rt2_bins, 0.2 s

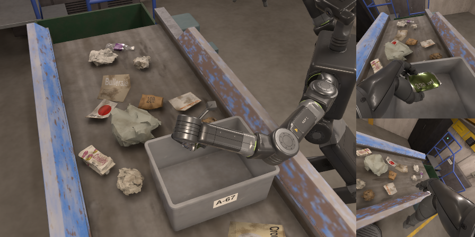R 363 67 536, 0 0 -100, 100 0 0, 96, tips 15 -12 123, 21 106 124, 4 106 125, -13 107 122, -28 104 102. L 374 555 247, -35 -31 -88, -84 52 15, 55, tips 15 -13 125, 21 -80 126, 4 -85 125, -12 -84 122, -28 -81 109. Camera 122 1269 1085, 29 -65 -70, -91 -41 -1

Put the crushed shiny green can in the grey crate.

0 128 128 128 128 128 128 0 128 128 128 128 128 128 128 128 128 128 128 128 128 128 128 127 127 101 128 128 128 147 128 128 128 128 128 128 128 128 128 128 128 128 128 128 128
